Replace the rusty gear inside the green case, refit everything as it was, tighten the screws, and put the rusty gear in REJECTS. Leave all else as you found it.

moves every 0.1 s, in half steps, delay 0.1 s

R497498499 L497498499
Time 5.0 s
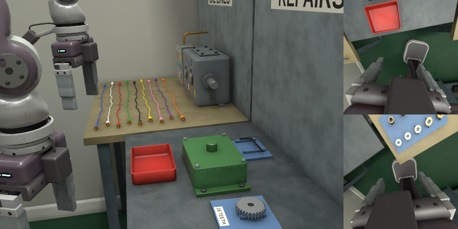C520 R451573347500600500478500402094e423453334 L445551424499600500478500402094e416431413

B501503503
B505512509
B510523519
B515534528
B519544535
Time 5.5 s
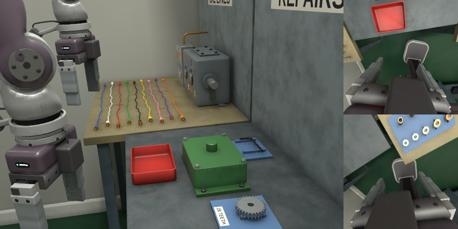C520 R457573358501600501483501401094e430453345 L447551435500600500483500401094e419431424

B522552541
B523557545
B523559547
B523558547
B523556545
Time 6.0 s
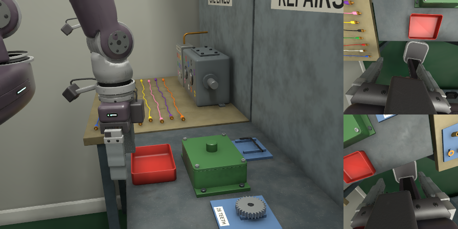C520 R474573403500600500500500400094e449453384 L451551477499600500500500400094e424431460

B521550540
B518543534
B514534528
B510523519
B505512509
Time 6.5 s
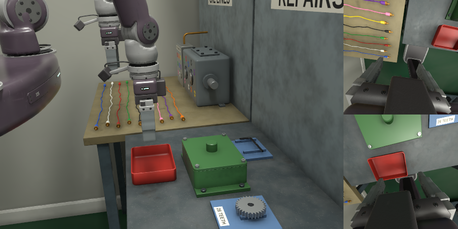C520 R481573435500600500512500401094e458453413 L449551506499600499512499401094e425431485

B507503502
B518499500
B533499500
B543500500
B544500499
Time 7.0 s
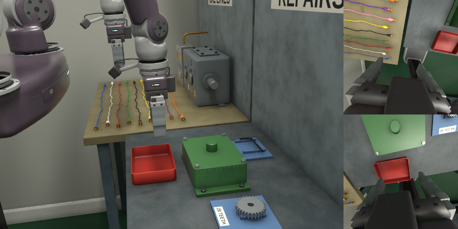C520 R492572436501600501512501401094e471453415 L460551507500600500513500401094e437431488

B537500500
B522500500
hold
hold
hold
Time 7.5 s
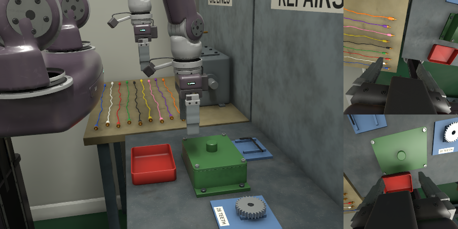C520 R503573438500600500512500401094e480453417 L471551509500600500512500401094e447431488

hold
hold
hold
hold
hold
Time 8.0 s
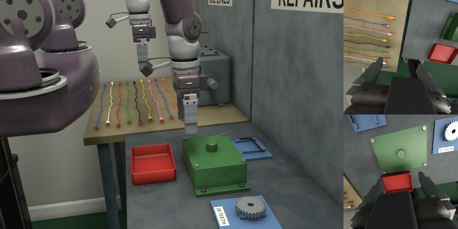C520 R504573438500600500512500401094e481453417 L472551510499600500512500401094e448431489

hold
hold
hold
R501498497e497502497 L501498497e494504494
Re493504492 L499496498e485508488
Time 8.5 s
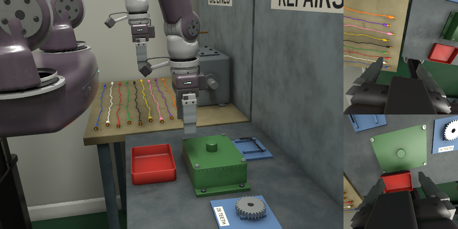C520 R504573438500600500512500401094e481453416 L472551509499600500512500401094e447431488

Re488506489 Le479512484
Re485508488 Le476518481
Re485510486 Le473522478
Re485512486 L499498496e474522480
Re485512486 Le476522481
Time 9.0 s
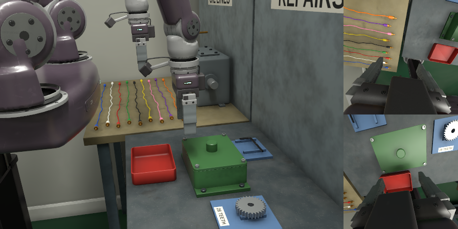C520 R503573438500600501512501401094e477456413 L472551509500600500513500401094e441436483

Re487514488 Le479522482
R499500498e488512491 Le483520487
Re494510494 L497500497e488514491
Re497504497 Le495508498
hold
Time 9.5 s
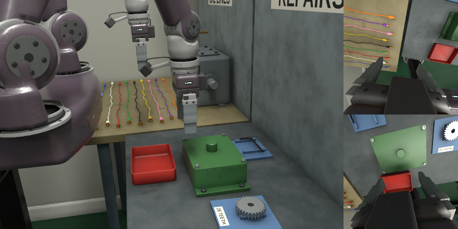C520 R503573438500600501512501401094e474458411 L471551509499600500513500401094e437441480

L499498498
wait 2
R501500485500524500460 L518508479500526500460
R503500471498550501460 L540516458499556498460
R504498463500566500460 L562524436501582497460
R505498460500570500474 L574530423501600497474
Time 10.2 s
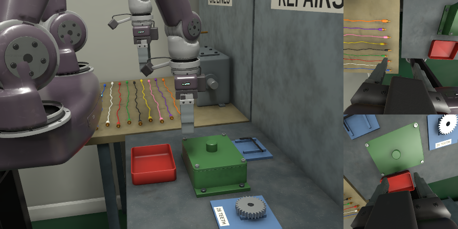C520 R504573434500600500488500401054e475458408 L477554504500600500485500401054e442442480

R505498460500572500500 L581532416500610500500
R505500460499572498500 L582532416498612501500
R504500464499572498500 L580534414497612499500
R502500470498570501500 L580534414497612497500
R500500477500570500500 L580532414499612496500
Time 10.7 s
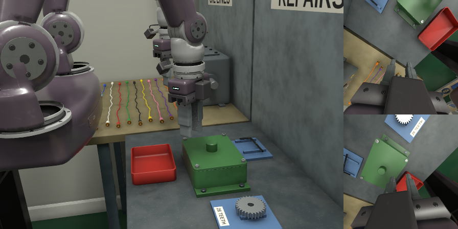C520 R506573425500600500428500430030e476456403 L499563483499600501408499460029e462449475

R501502478500572500500 L581532416499610496500
R501506478499574498500 L574530423497602499500
R500510477499576498500 L566526430497598499500
R499514479500574500500 L550520448497596497500
R500518483500572500500 L532516465499592496500
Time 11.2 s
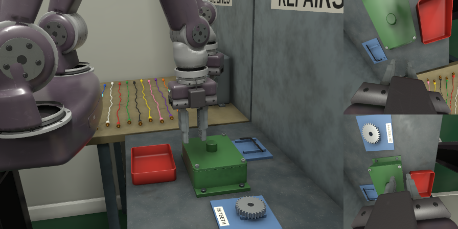C520 R507575419500600500400500492030e478457401 L519571463499600501415499553029e477459466

R500522487498574501500 L531526468499584496500
R499526492497572499500 L533542467499572498500
R500528494499568498500 L525554474499562498500
R499526496500562500500 L512556485499554498500
R497514499500536500500 L502534495499532498500
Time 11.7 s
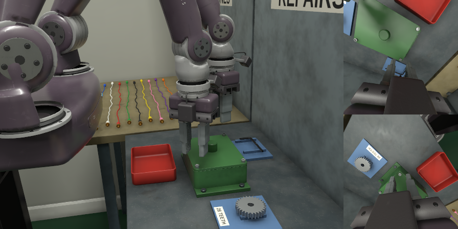C520 R507582416500600500417500555030e483462402 L527582456500600500469500595029e486469461

R498504501499512498500
L496500501500502500500
L496500499500500500500
hold
L500498500
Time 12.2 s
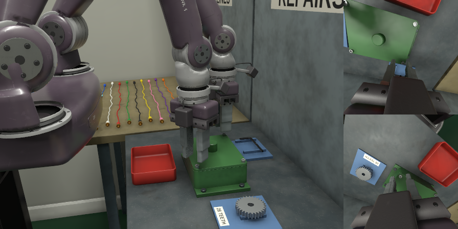C520 R507583416500600500423500564030e483462402 L527585455500600500479500598029e487471461

R497498499 L500496500
hold
hold
hold
L498498501
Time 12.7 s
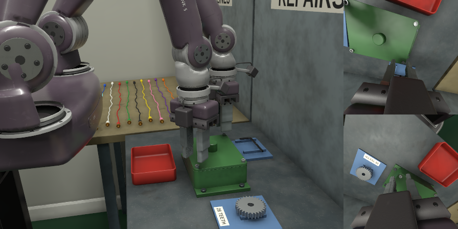C520 R507583416500600500423500564030e483462402 L527585455500600500478500598029e486470461

hold
R498502501500500500490 L499502503500500500490
R498508501 L499508504498498501500
R501514502 L500514506
R501516502 L500516506
R500516500 L500514506
R500514500 L500514506
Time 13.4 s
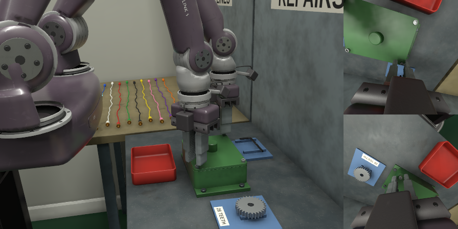C520 R508587416500600500423500564020e485465404 L528588457499600499478501597019e488473462

R501510502 L499510504
L501504502
R497500499
hold
hold
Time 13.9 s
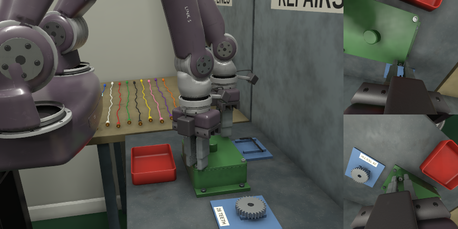C520 R508589416500600500423500564020e486466404 L528590458500600499478501597019e489474463

R498498501
hold
R498496501 L496498499
hold
hold
hold
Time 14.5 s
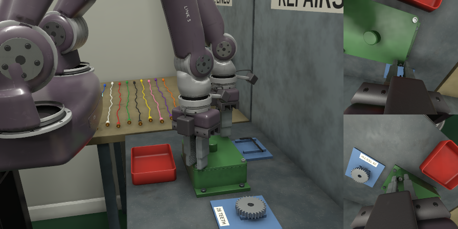C520 R508588416500600500423500564020e486466404 L528590457500600499478501597019e489474463

R497502499 L500502500
R497506499 L498504501
R498504501 L497502499
L497500499
hold
hold
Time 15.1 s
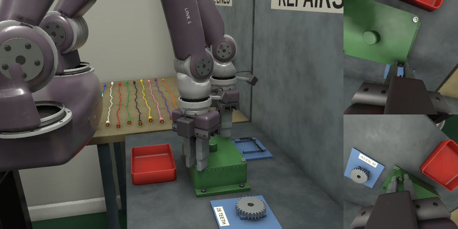C520 R508589416500600500423500564020e486467404 L528591457500600499478501597019e489475462

hold
R497502499 L498502501
R497504499 L498504501
R497504499 L497504499
hold
hold
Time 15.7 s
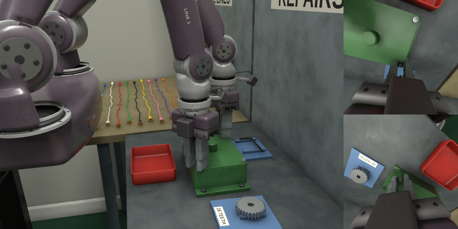C520 R508590416500600500423500564019e486467404 L528591457500600499478501597019e490475462

R497500499500500500497 L497500499500500500496
R497494499500496500481 L497496499500494500480
R497494499500474500500 L497496499500470500500
R494494502501444502500 L497496499499442498500
R496494501501414502500 L497496499499414498500
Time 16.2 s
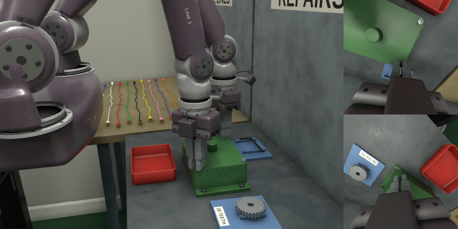C520 R508590416500600500412500547009e486467404 L528591457500600500457500590008e489475462

R496494501500392500500 L497496499500392500500
R496494501500382500500 L497496499500382500500
R496494501501380502500 L496496499498382501500
R496494501501380502500 L496496501498382501500
R496494501503380501500 L496496501500380500500
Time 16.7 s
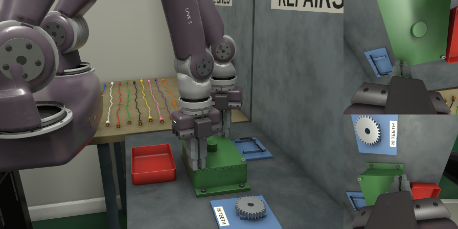C520 R508589416500600499416500445009e486467404 L528591457501600499400501506008e489474462

R496494501503382501500 L496496501501380502500
R496494501500382500500 L496496499498382501500
R496494501500380500500 L496496499498382501500
R496494501500382500500 L496496499500382500500
R496494501501382502500 L494496500501382502500
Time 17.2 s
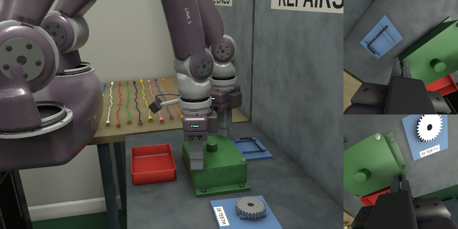C520 R508589416500600500512500401009e486467404 L528591457501600501451501413008e489474462

R496494501501380502500 L494496500498380501500
R496494501500380500500 L494496500498380501500
R496494501502382499500 L494496500498382501500
R496494501502380499500 L494496500498382501500
R497494503500382500500 L494496500498382501500
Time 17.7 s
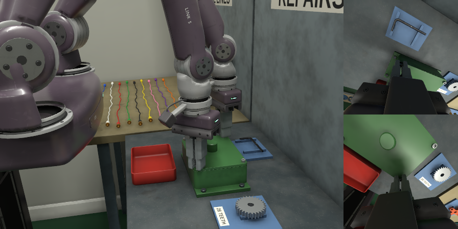C520 R508589416500600500595500467008e486467404 L528591458501600501557500418008e489474462

R497494503500380500500 L493496498499380503500
R497494503501380502500 L495496498499380503500
R494494502503380501500 L495496498498380501500
R494494502503380501500 L495496498500380500500
R494494502503380501500 L495496498500380500500
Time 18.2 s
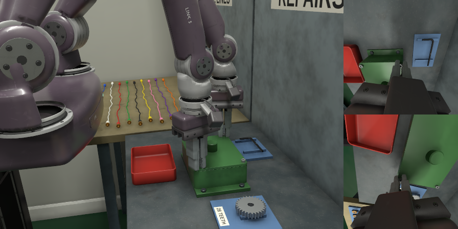C520 R508589416500600500571500571008e486467404 L528591458499600501599501516008e489475462

R494494502500382500500 L495496498498382501500
R494494502500386500500 L495496498497388499500
R494494502501402502510 L495496498500404500510
R494494502503466501508 L496496499500466500508
R496496501502534499500 L497496499500534500500
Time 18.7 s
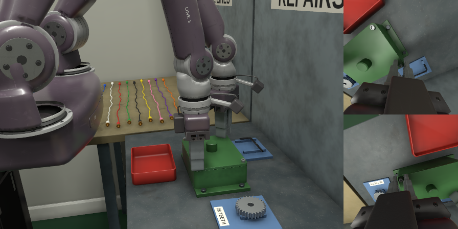C520 R507589416500600500496500600018e486466404 L527590457500600500556500583016e489474462

R500500500500582500500 L500500500500582500500
R502500499500608500500 L502500499500608500500
R500498500500616500500 L500498500500616500500
R498498501500618500500 L497498499500618500500
R497498499498620501500 L496498499500620500500
